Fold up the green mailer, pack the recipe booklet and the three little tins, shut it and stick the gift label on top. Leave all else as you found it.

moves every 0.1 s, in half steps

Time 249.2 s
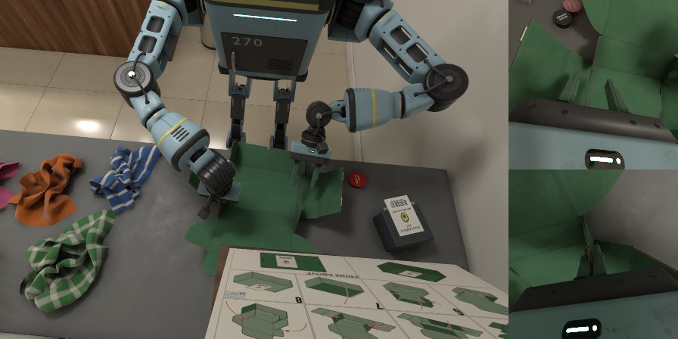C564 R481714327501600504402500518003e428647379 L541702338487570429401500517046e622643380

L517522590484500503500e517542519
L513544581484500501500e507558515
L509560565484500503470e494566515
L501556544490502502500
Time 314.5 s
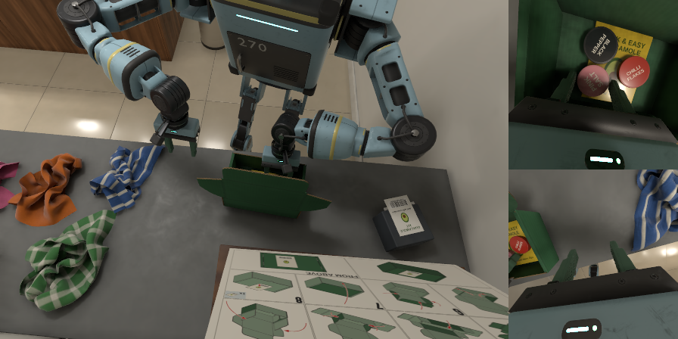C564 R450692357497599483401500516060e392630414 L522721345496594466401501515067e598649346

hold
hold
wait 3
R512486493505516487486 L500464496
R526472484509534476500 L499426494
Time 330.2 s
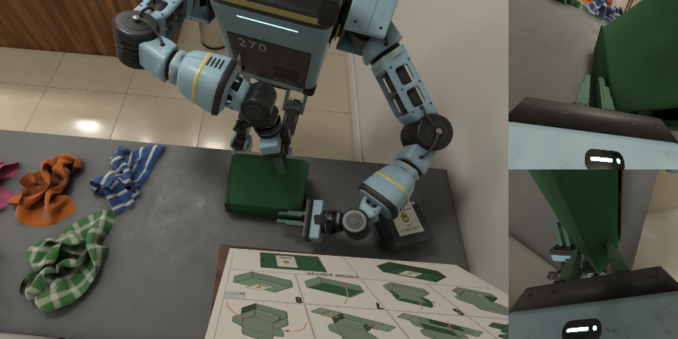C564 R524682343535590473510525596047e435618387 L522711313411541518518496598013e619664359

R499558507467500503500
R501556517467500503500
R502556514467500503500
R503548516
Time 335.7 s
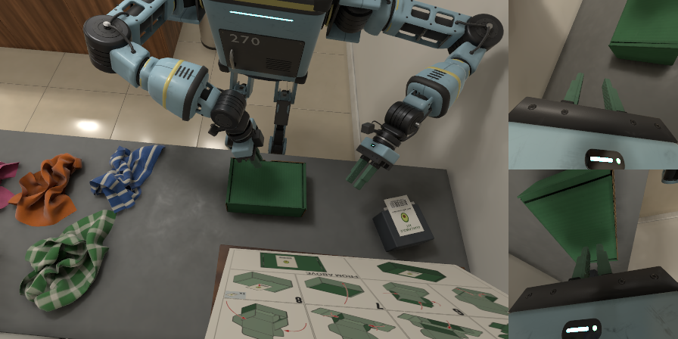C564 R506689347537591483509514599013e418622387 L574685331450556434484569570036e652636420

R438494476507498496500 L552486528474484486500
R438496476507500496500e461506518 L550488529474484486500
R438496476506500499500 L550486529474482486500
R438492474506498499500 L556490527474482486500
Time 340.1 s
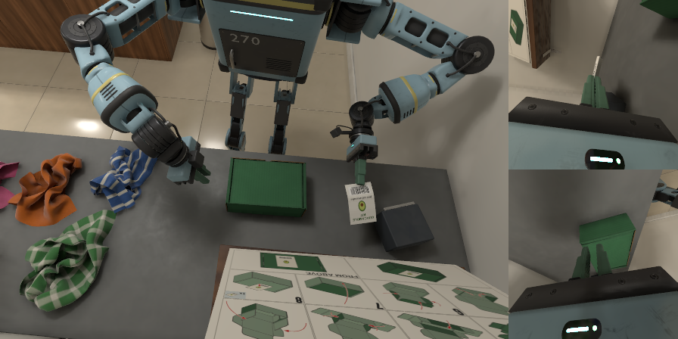C564 R471685333542591497507500600013e401628395 L576689332488516402498599516000e648643410

L388498523502508500500e453528417
L390496529504508499500e445530419
L391498533504508501500e435532419
L391492535502508501500e427534421
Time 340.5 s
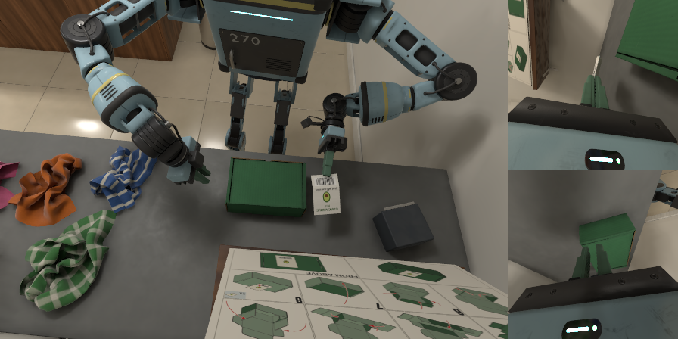C564 R471685333542591497507500600013e401628395 L552688338482518403498598519000e636649392

R504500499 L394494536502508500500e418536425
R522504499500498500500 L394496536502508500500e409540430
R547502497 L391494535502508501500e400538436
R559502496500498500500 L392500529504508501500e396538445
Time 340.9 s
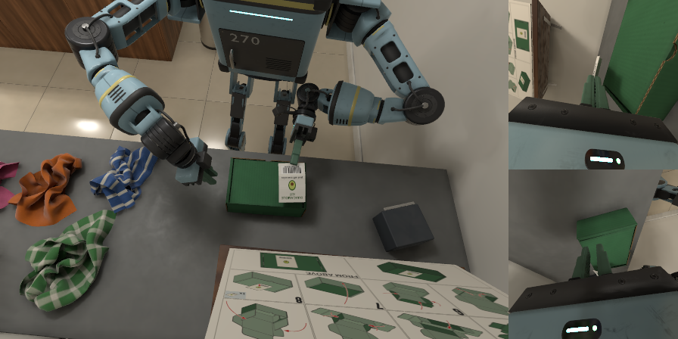C564 R478685333542591498506500600013e404628393 L528687346476520405499598521000e616657377

R558502494500498500500 L394502522502508500500e394534456
R556504494500496500500 L403506516502508500500e407526467
R552502495 L418506510502508500500e426518477
R534502498 L454506505
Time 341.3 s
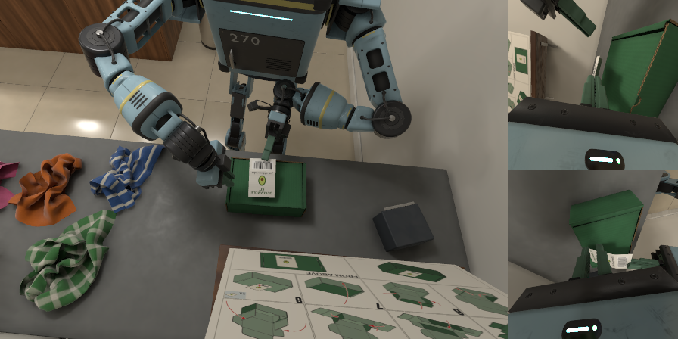C564 R489686332542591499504499600013e413628388 L509688349471522407501597522000e596663369

hold
L500498500
hold
hold
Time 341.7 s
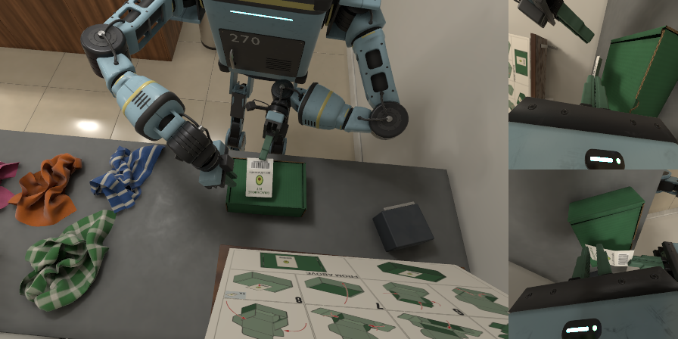C564 R490686332542591499504500600013e414629388 L509688349471522407501597522000e594664369

hold
hold
L502500500
hold
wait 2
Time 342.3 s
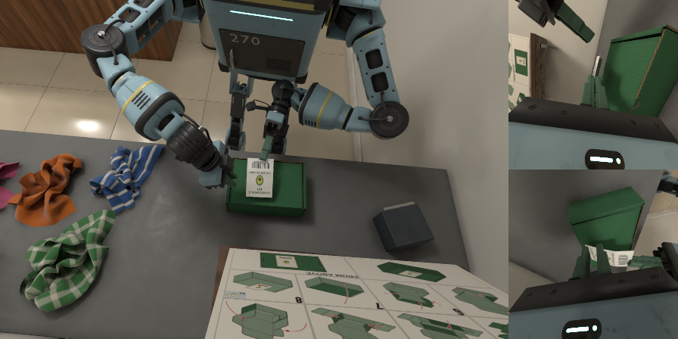C564 R490686332542591499504500600013e414629388 L509688349471522407501597522000e595664369

R543506498 L503530503500502500500
R585514495 L508556506
R602534496e580514472 L510558506500502502500e505524513
R585550495498500500500e571520480 L505542505
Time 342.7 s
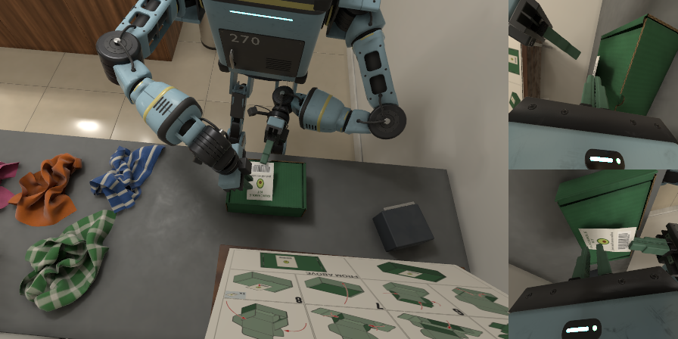C564 R504690331542591499504499600013e425630384 L510696350470522407501597522000e596667371

R549556500 L499530504
R515552501 L497520503
R500546500 L498512500
R500538500
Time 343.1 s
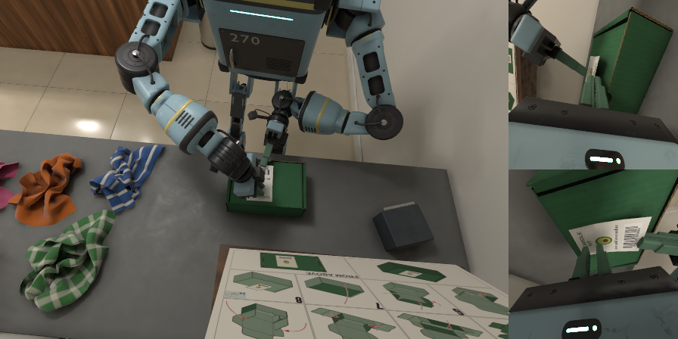C564 R510701331542591498504500600013e431636382 L510701350470522407501597522000e596669372

R500520500
R500512500
hold
hold
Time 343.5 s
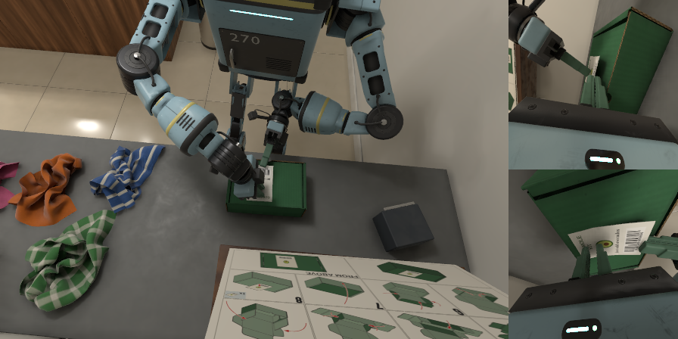C564 R510702331542591498504500600014e432637382 L510701350470522407501597522000e596669372

L500500502500500500510
L500500502500500500509
hold
hold
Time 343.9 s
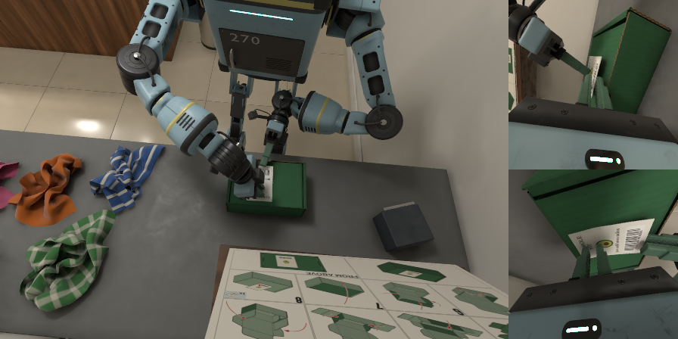C564 R510702331542591498504501600013e431637382 L510701351470522407501597522009e596670372

L500498500
L504494509
L510488522
R500502500 L513482536
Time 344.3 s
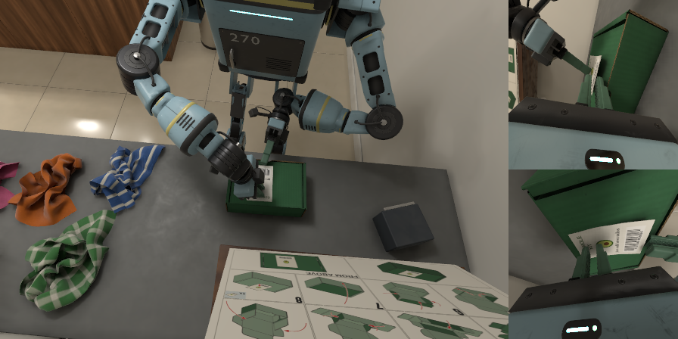C564 R510702331542591498504501600013e431637382 L511700353469522407501597522009e596670373

R500496502502498500540 L520478538
R501486512502498500540 L542468519e533480502
R499480523500500500540 L564462492e567454504
R501486531500500500540 L571466464e588440513
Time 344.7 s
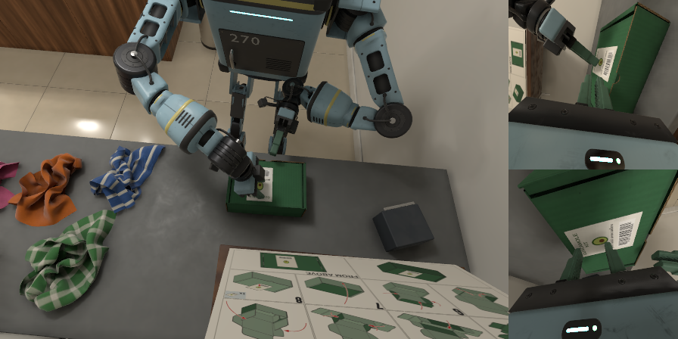C564 R510700333542591499503500600049e430635383 L519694357469522407501597522009e604666374

R502500533500500500531 L567476444500500500540e590440523
R501508529 L562480435500500500540e583440529
R500512518 L557482439500500500540
R500514508 L536490462
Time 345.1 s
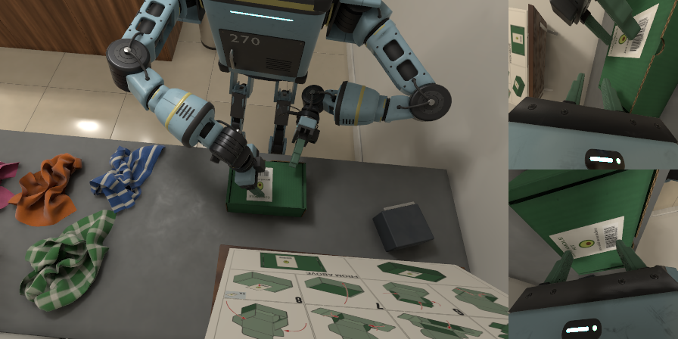C564 R510701339542591498503500600080e426635383 L533689345469522407501597522040e622654379

R500518502 L513498486
hold
hold
R498500500
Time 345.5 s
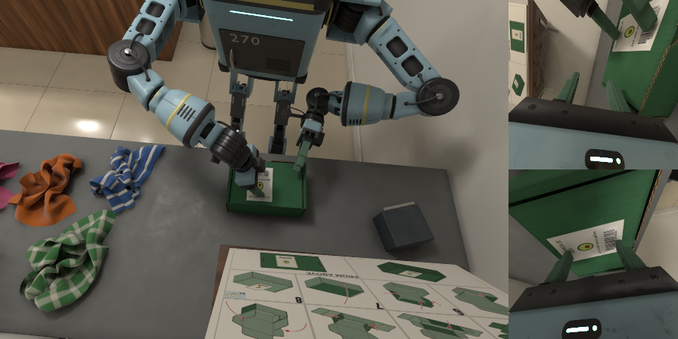C564 R511702339542591498503501600080e426635383 L535689343469522407501597522051e624652381

R498492500502500501460
R500490500502500500460
R502492500500500500460
R500496500500500500470
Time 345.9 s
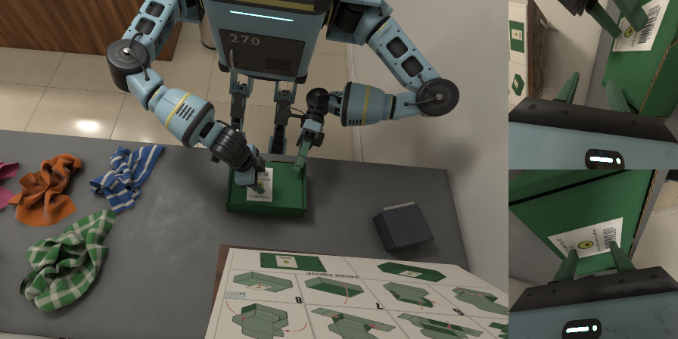C564 R510701339542591498503500600052e426635383 L535689343470522407501597522051e624652381

R500500500
R500510500 L500500500
R500518500
R500514502
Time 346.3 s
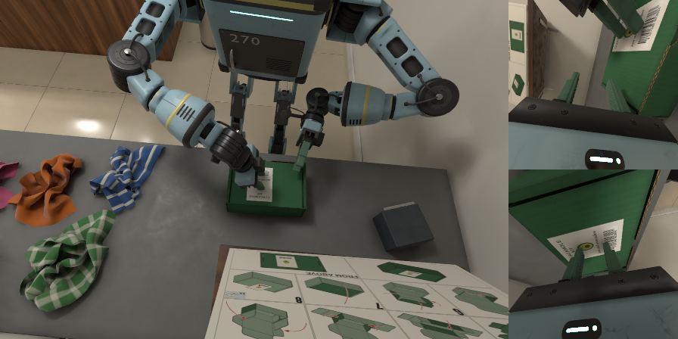C564 R510702339542591499503500600036e426636383 L535689343469522407501597522051e624652381

hold
R500498500
R500492500500500500474
R500488500500500500500
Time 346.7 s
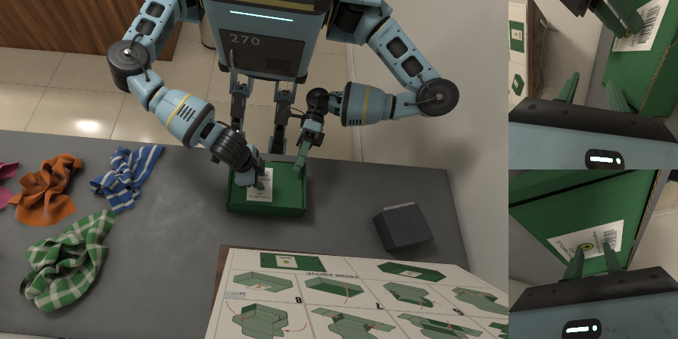C564 R510702339542591498503500600030e426635383 L535689343469522407501597522051e624652381

hold
R500506500
R500518500
hold
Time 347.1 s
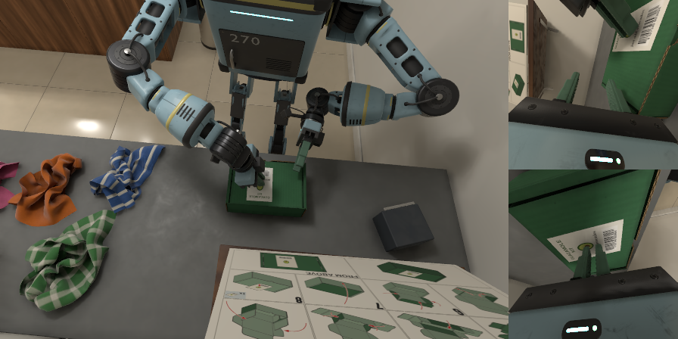C564 R510703339542591498503500600010e426636383 L535689343469522407501597522051e624652381

hold
R500502500
R500500500
R500498500
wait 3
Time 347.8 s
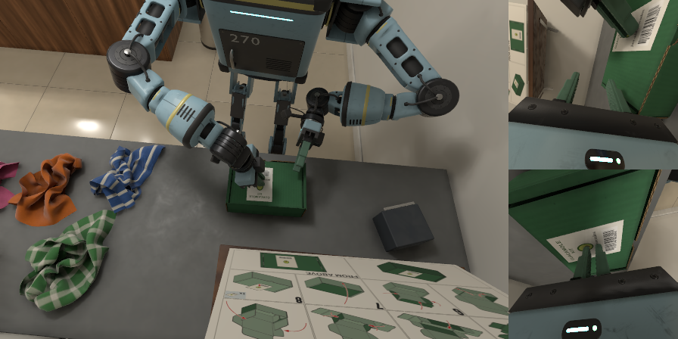C564 R510702339542591498503500600010e426636383 L535689343470522407501597522051e624652381

R500496500 L522490480
R500488500500498500500 L545482458
R492456500497486503500 L560478450
R478430503493472506500e491458504 L563482454e553460549
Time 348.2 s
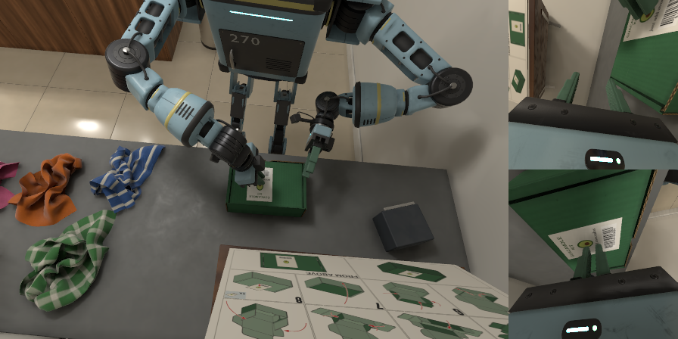C564 R510698339542591499499501600010e426634384 L543686336470522407501597523051e632647387

R454432505494464508500e476458510 L564482459e550464552
R430452509494462508540e460472514 L565486463e546472555
R414476509494462508540 L568492467e543482559
R405484509492462508540 L569490469e539482558
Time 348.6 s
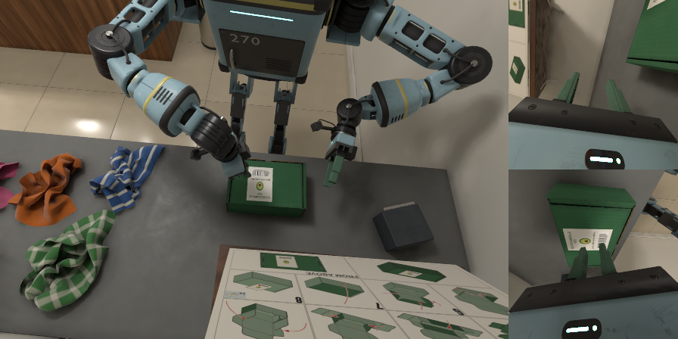C564 R496687341536593504472506596030e417627387 L557682328470522407501597523051e642641399

R404494511494462508540 L563492472
R404496511494464508540 L552494479
R405494509494464508540 L530496488
R406496511494462508537
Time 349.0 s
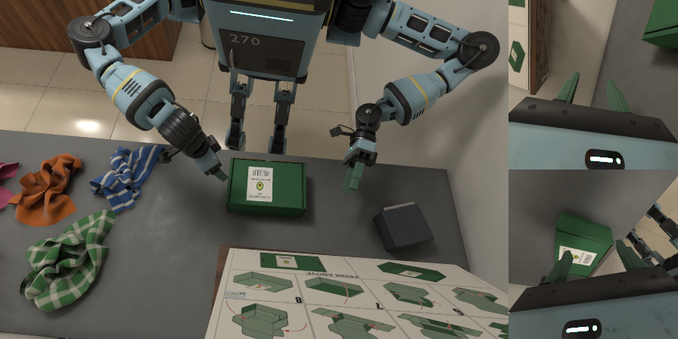C564 R476686343529596508447509584087e405626392 L568681323469522407501597522051e647638408

R404498511494462508500
R403500509492464508500e455492534
R403504509492464508500e455494536 L500500500
R406508511494462508500e459498535
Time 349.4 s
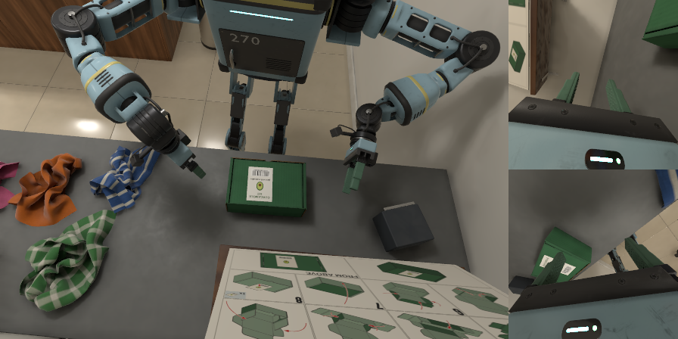C564 R455685345521597508425510566110e395625400 L568681323469521407501597522051e647638408

R404516513494462508500
R405516509492464508500
R406520511494464508500
R408518510494462508500
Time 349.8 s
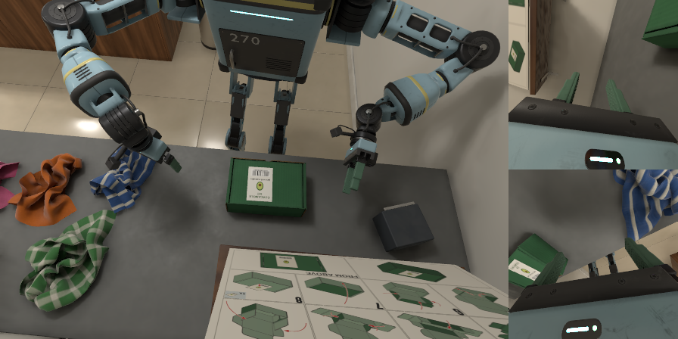C564 R435689347513599508410509542110e387627408 L568681323469522407501597522051e647638408

R405518509492462508500
R407520508492464508500e468502539
R409528508494464508500
R413534505494462508500
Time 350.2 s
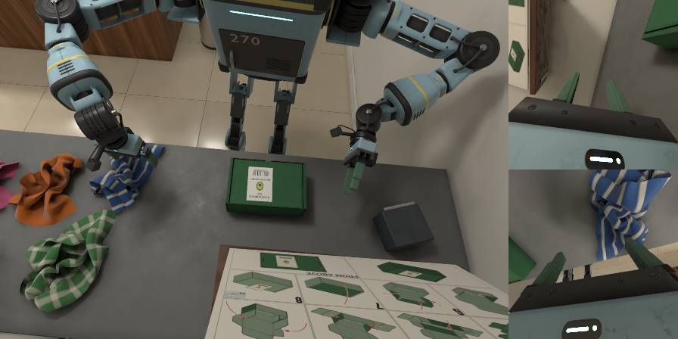C564 R415694349505600505401505515110e380629416 L568681323469522407501597523051e647639408

R424538502492462508500
R441536502491466506500
R467522502495478505500
hold
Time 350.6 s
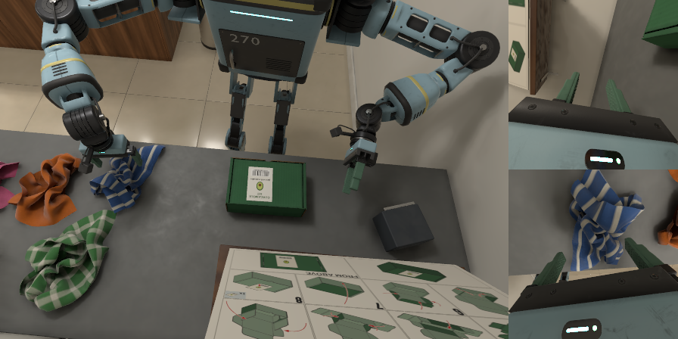C564 R402701350500600500400500492110e376632421 L568681323470522407501597522051e647638408

hold
hold
R500500500
L498500500
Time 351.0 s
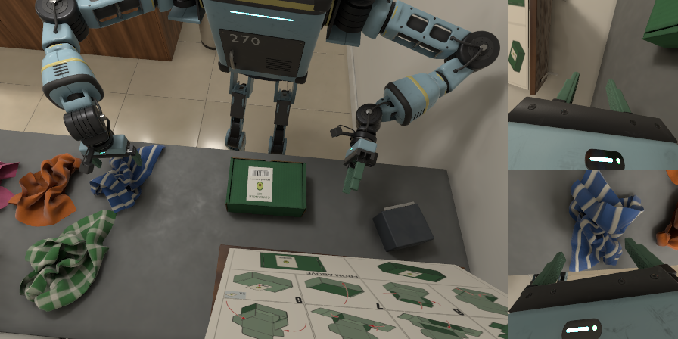C564 R402701350499600500400499492110e376632421 L568681323470522407501597522051e647638408

hold
L498500500
hold
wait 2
R492542500500502500500
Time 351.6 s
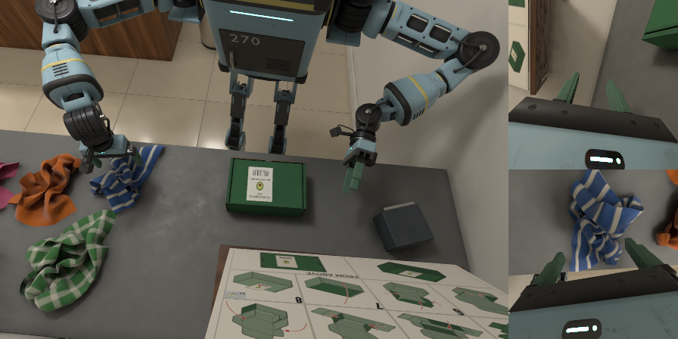C564 R402701350500600500400500492110e376632421 L567681323470522407501597522051e647639407

R486582501500504500500
R488588503 L500502498
R496562499e506518492
R500542500
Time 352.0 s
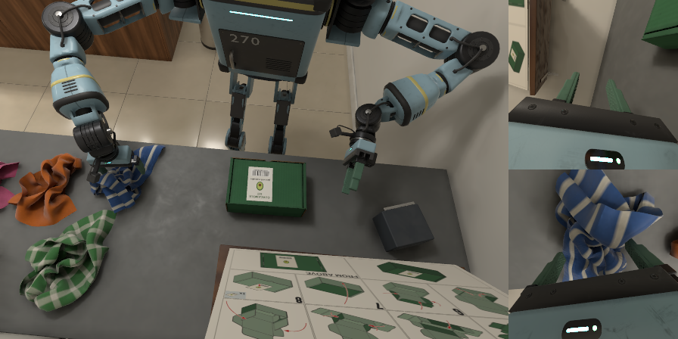C564 R400717350500600500400500493110e378638419 L567681323470522407501597522051e647639407

R500528500
R500514500
hold
hold
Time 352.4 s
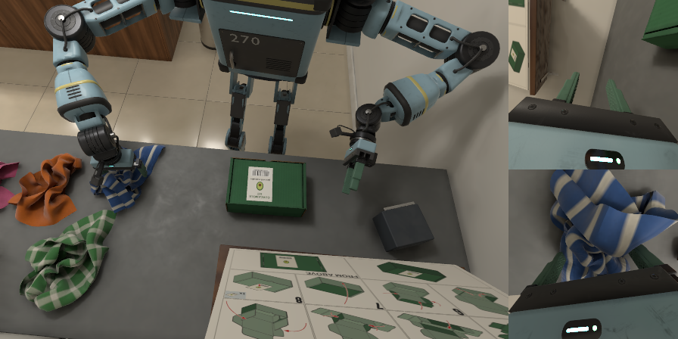C564 R400720350500600500400500493110e378639418 L567681323470522407501597522051e647638407

R500500502500500500460
R500500500500500500460
R500500500500500500460
R500500500500500500490
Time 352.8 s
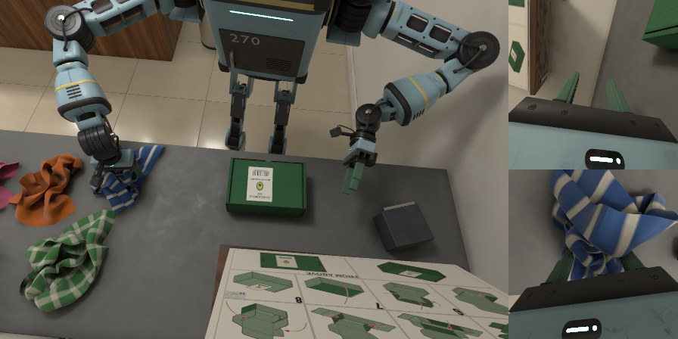C564 R400720350500600500400500493069e378639418 L567681323470522407501597522051e647638407

R500502500500500500490
R500502500500500500490
R500500500500500500490
R500500500500500500490
